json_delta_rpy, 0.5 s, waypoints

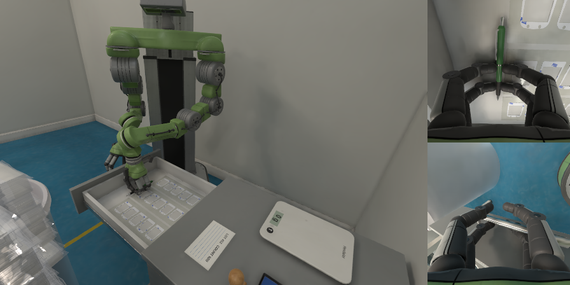R 285 -258 21, 44 -26 -86, -56 67 -49, 15, tips 18 -16 146, 18 15 147, -18 16 147, -18 -16 146. L 381 -144 -2, 0 0 -100, 71 71 0, 6, tips 18 12 130, 18 -10 130, -18 -11 130, -18 11 130. Camera 1094 42 581, -88 17 -44, 16 99 5

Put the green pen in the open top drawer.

{"right": {"position": {"x": -0.5, "y": -0.1, "z": -0.7}, "rotation": {"roll": -0.1, "pitch": 0.0, "yaw": 0.2}, "thumb": {"thumb_x": 0.0, "thumb_y": -0.1, "thumb_z": 0.0}, "index": {"index_x": 0.0, "index_y": 0.0, "index_z": -0.2}, "middle": {"middle_x": 0.0, "middle_y": 1.2, "middle_z": 0.1}, "ring": {"ring_x": 0.0, "ring_y": 0.0, "ring_z": 1.0}}, "left": {"position": {"x": -0.3, "y": 0.2, "z": 26.6}, "grip": 0.17, "thumb": {"thumb_x": 0.0, "thumb_y": 8.4, "thumb_z": 0.0}, "index": {"index_x": 0.0, "index_y": -8.9, "index_z": 0.0}, "middle": {"middle_x": 0.0, "middle_y": -8.5, "middle_z": 0.1}, "ring": {"ring_x": 0.0, "ring_y": 8.5, "ring_z": 0.1}}}
